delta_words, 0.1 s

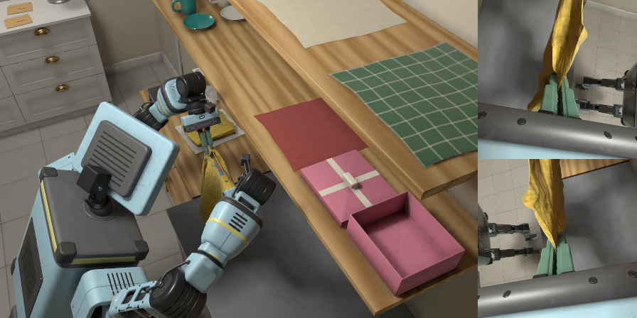R -24 994 840, -24 82 52, 91 0 41, 3. L -115 995 1038, 23 82 -53, -92 0 -40, 4. Base. Camera 1449, -2 71 71, 100 2 0

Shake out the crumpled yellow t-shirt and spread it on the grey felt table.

R right 0 tipaway 0 close 2 L right 0 tipaway 0 close 4
